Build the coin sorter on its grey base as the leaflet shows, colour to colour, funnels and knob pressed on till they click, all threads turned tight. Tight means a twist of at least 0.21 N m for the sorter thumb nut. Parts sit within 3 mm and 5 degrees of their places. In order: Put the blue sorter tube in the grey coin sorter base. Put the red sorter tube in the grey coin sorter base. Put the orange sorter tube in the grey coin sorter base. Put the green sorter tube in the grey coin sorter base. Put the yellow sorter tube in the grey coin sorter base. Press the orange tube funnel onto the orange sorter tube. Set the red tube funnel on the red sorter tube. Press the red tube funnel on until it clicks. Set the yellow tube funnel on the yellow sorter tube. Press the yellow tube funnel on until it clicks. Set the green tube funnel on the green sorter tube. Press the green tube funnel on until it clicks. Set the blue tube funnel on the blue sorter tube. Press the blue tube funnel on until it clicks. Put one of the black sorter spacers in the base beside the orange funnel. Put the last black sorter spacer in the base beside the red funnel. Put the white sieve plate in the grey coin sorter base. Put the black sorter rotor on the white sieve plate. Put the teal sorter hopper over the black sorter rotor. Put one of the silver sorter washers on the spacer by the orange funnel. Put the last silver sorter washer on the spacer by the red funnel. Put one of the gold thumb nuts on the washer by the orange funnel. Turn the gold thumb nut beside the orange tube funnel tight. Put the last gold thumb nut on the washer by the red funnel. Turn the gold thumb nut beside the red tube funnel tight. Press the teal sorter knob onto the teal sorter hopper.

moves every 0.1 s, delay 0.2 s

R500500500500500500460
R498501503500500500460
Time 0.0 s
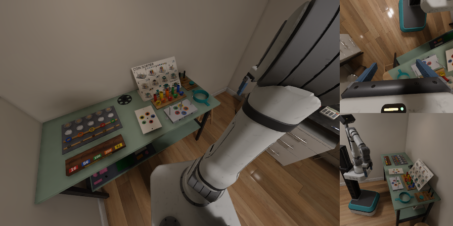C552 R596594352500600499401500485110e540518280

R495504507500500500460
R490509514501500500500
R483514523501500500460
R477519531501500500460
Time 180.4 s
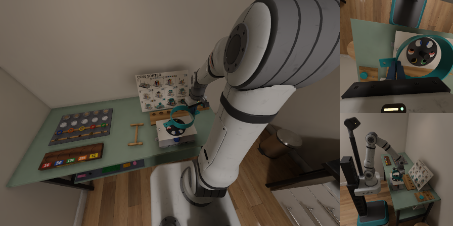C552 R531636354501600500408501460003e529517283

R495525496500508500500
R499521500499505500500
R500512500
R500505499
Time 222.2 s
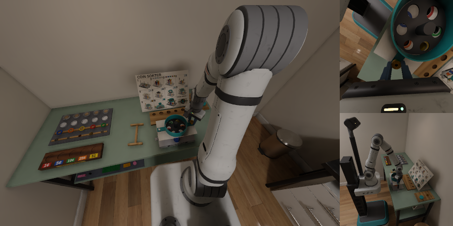C552 R533655351500600499428500569025e530521297

R501502500499553500500
R501502499499553500500
R501502499500553500500
R501502499499554500500
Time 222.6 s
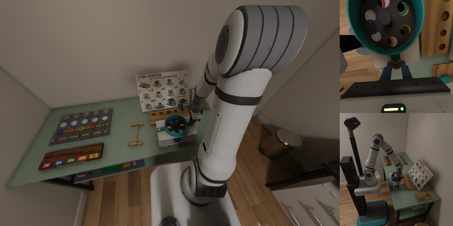C552 R533655351500600499507501600025e531521297

R501502499499554500500
R500502499499553500500
R500502499499553500500
R500502499499550500500
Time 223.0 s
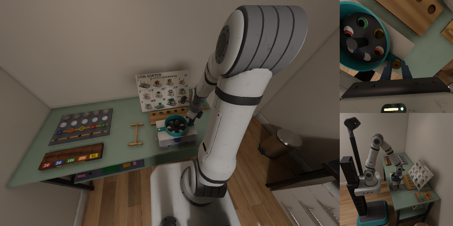C552 R533655351500600500575501566025e531521297

R500502499499532500500
hold
hold
hold
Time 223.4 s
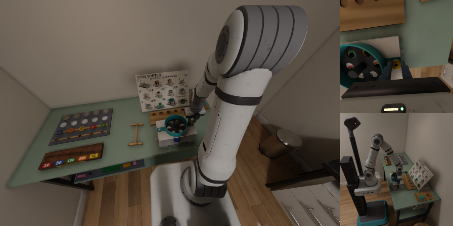C552 R533655351500600500599500515025e530521297

R500500500500500500500
hold
hold
hold
R500500500500500500510
R500500500500500500507
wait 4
R500500500500492500500
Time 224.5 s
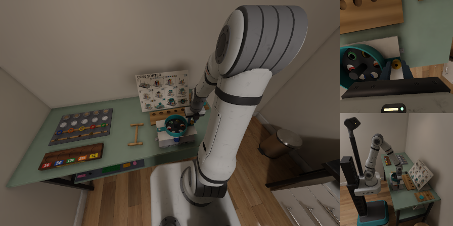C552 R533655351500600500599500515032e530521297

R500501499500471500500
R500502499500452500500
R500501499500445500500
R500500500500444500500
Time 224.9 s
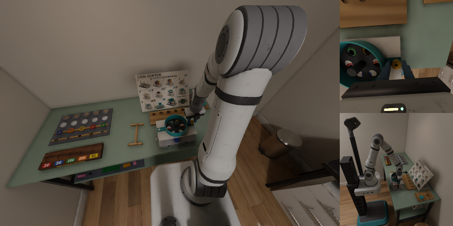C552 R533655351500600500591500542032e530521297

R500500500500444500500
R500500500500444500500
R500500500500444501500
R500500500500443501500
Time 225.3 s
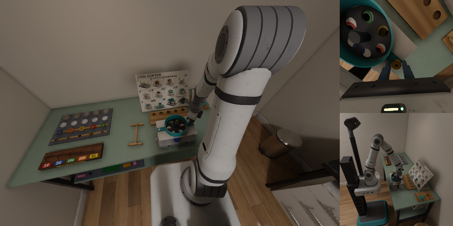C552 R533656351500600499540501592032e530521297

R500500500501443500500
R500500500501444500500
R500499499500444500500
R500500500500444500500
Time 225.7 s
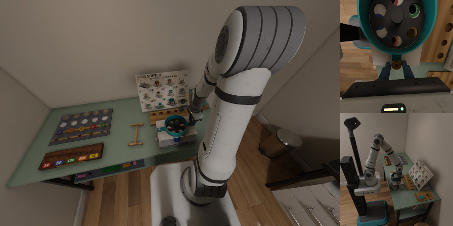C552 R533656351500600499459500591032e530521297

R500500500500444500500
R500500500500444500500
R500500500500444500500
R500500500501444500500
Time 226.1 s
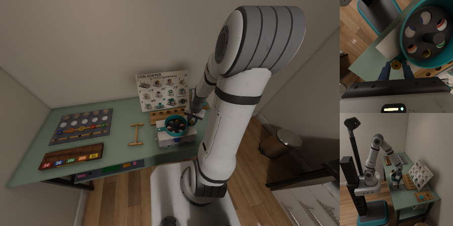C552 R533656351500600499405500531032e530521297

R500500500501444500500
R500499500500444500500
R500499500500443500500
R500500500500443500500
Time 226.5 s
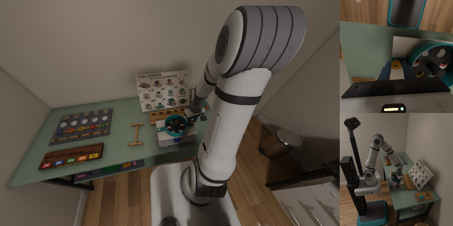C552 R533656351500600500418500442032e530521297

R500500500500444500500
R500500500500444500500
R500500500501444500500
R500500500501444501500
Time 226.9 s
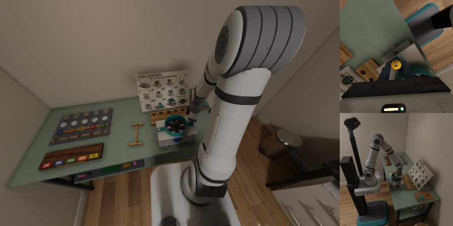C552 R533655351500600499488499401032e530521297

R500500500500444500500
R501500500500444500500
R500500500500444500500
R500500500500452500500
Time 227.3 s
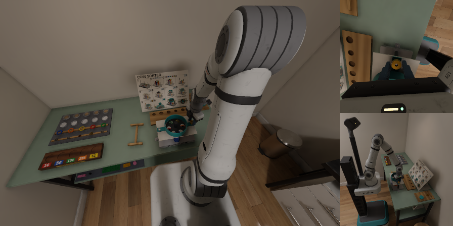C552 R533656351500600499557500418032e530521297

R500500500500473500500
hold
hold
R500499499500501500486
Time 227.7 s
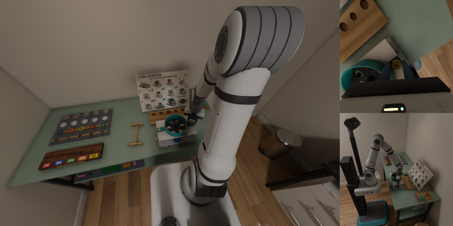C552 R533656351500600499595500470032e530521297

hold
R500500500
hold
R500500500500501500500
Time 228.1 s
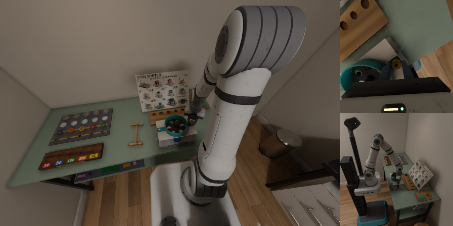C552 R533655351500600499595500469028e530521297

R500500500500518500500
R500500500500541500500
R500500500500553500500
R500500500500556500500
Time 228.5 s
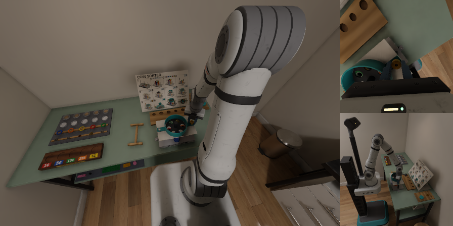C552 R533655351500600499592500460027e530521297

R500500500500556500500
R500500500500556500500
R500500500499556500500
R500500500499557500500
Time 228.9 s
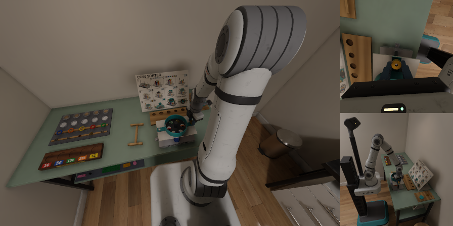C552 R533655351500600499534500406027e530521297

R500500500499557500500
R500500500499556500500
R500500499499556500500
R500500499499556500500
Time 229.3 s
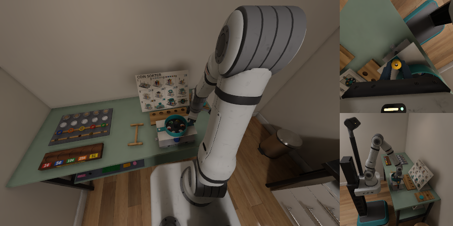C552 R533655351500600500444500417027e530521297

R500500499499556500500
R500500499499557500500
R500500499499557501500
R500500499499556501500
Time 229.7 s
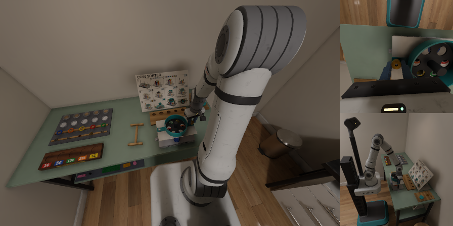C552 R533656351500600500403500475027e530521297

R500500499499556500500
R499500499499557500500
R499500499500557500500
R499500499500556500500
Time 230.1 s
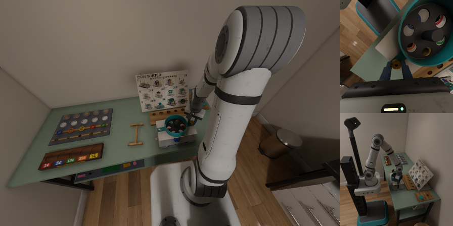C552 R533656351500600499422500563027e530521297

R499500499499556500500
R499500500499556501500
R499500500500556500500
R499500500499556500500
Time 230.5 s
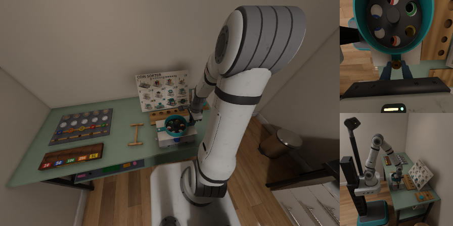C552 R533656351500600499495501600027e530521297

R499500500499557500500
R499500500500557500500
R499500500500556500500
R499500500500555500500
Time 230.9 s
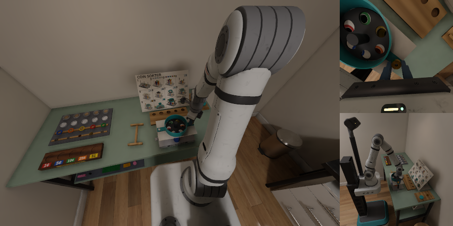C552 R533656351500600499571500571027e530521297

R499500500500538500500
hold
R500500500500503501500
hold
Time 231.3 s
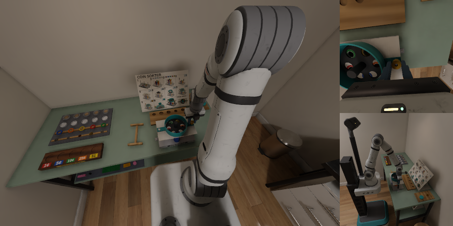C552 R533656351500600500599500515027e530521297

hold
R500500500500499500510
R500500500500500500506
hold
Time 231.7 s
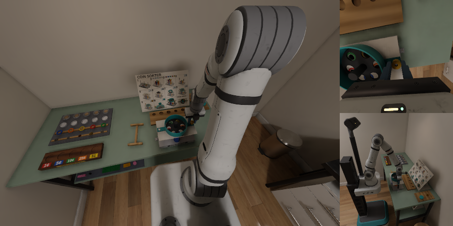C552 R533656351500600500599500514027e530521297

hold
R500500500500498500500
R500500500500481500500
R500500500500459500500
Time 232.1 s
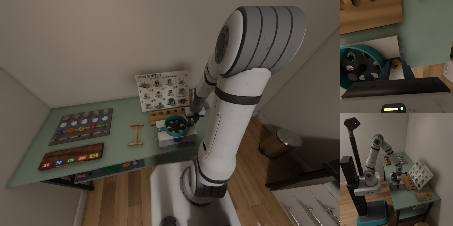C552 R533656351500600500599500514033e531521297

R500500500500447500500
R500500500500444500500
R500500500500444500500
R500500500500444500500
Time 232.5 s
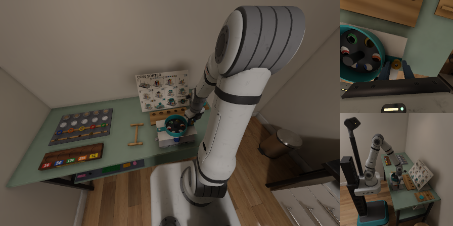C552 R533656351500600499581501559033e530521297

R500500500500444501500
R500500500500444501500
R500500500501444500500
R500499500501443500500
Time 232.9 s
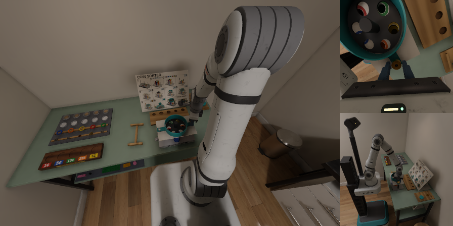C552 R533656351500600499510501599033e531521298

R500499500500443500500
R500500500500444500500
R500500500500444500500
R500500500500444500500
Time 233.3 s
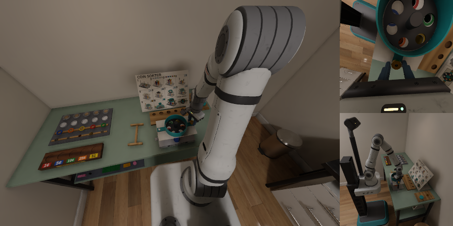C552 R533656351500600499433500574033e530521297

R500500500500444500500
R500500500500444500500
R500500500500444501500
R500500500501444501500
